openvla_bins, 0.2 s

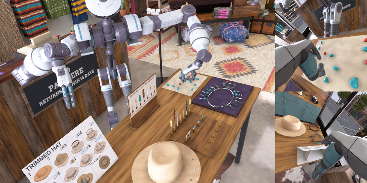R -348 28 1231, 10 82 56, 27 52 -81, 119, tips 21 -14 152, 30 130 154, 6 130 155. L 400 -79 1880, 10 83 55, 99 -11 -2, 7, tips 24 -38 134, 26 -78 136, 8 -54 93. Base. Camera 1067, -10 -82 -56

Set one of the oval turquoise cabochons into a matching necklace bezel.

128 128 128 128 128 128 255 128 128 128 128 128 128 128 128 128 113 125 148 129 147 142 16 128 128 128 128 128 128 128 128 128 128 128 128
